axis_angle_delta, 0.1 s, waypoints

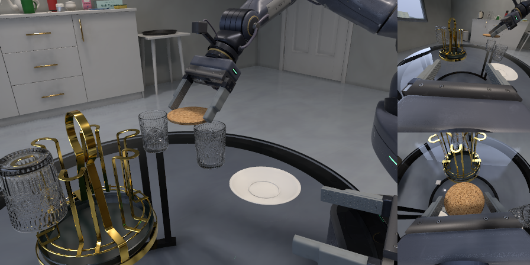R 590 88 175, 39 59 -71, 83 -55 0, 98. L 364 354 131, 93 -37 -7, -37 -93 -3, 110. Camera 432 692 387, 21 -90 -39, -98 -21 -4

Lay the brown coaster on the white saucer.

right position: -7.4 1.8 -3.6; rotation: 0.14 0.06 0.99 3.2; gripper: 8.9
left position: -0.1 0.0 0.0; rotation: 0.80 -0.59 0.06 0.1
